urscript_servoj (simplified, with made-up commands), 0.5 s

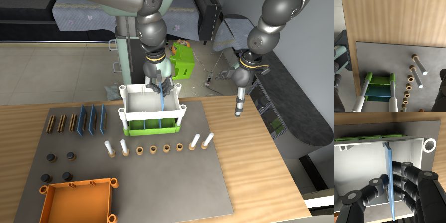R joints 103 5 -105 117 -63 2 111, 356 81 983, 0 16 -99, -3 99 16, 0, tips 0 -9 145, 23 8 146, 0 7 146, -23 7 147. L joints 117 68 -124 128 -77 2 -33, 398 340 985, 0 0 -100, 100 0 0, 126, tips 0 89 136, 23 -88 138, 0 -88 138, -23 -88 138. Torso joints 788. Base. Camera 778 10 1458, -55 14 -82, 12 99 9
right: servoj([1.8048, 0.0819, -1.8330, 2.0469, -1.1021, 0.0361, 1.9342])
right: rq_move(255)
right: set_thumb([0.000, -0.009, 0.145])
right: set_index([0.023, 0.008, 0.146])
right: set_middle([0.000, 0.007, 0.146])
right: set_ring([-0.023, 0.007, 0.147])
left: servoj([2.0447, 1.1825, -2.1626, 2.2352, -1.3491, 0.0406, -0.5683])
left: rq_move(0)
left: set_thumb([0.000, 0.089, 0.136])
left: set_index([0.023, -0.088, 0.138])
left: set_middle([0.000, -0.088, 0.138])
left: set_ring([-0.023, -0.088, 0.138])
set_torso([0.788])
set_base([0.000, 0.000, 0.0000])

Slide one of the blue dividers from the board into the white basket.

right: servoj([1.7429, 0.0607, -1.8876, 2.0109, -1.0814, -0.0259, 1.9021])
right: rq_move(254)
right: set_thumb([0.000, 0.008, 0.136])
right: set_index([0.023, -0.001, 0.142])
right: set_middle([0.000, -0.002, 0.143])
right: set_ring([-0.023, -0.003, 0.143])
left: servoj([2.0446, 1.1816, -2.1625, 2.2354, -1.3491, 0.0407, -0.5672])
left: set_thumb([0.000, 0.090, 0.136])
set_base([0.000, 0.000, 0.0002])
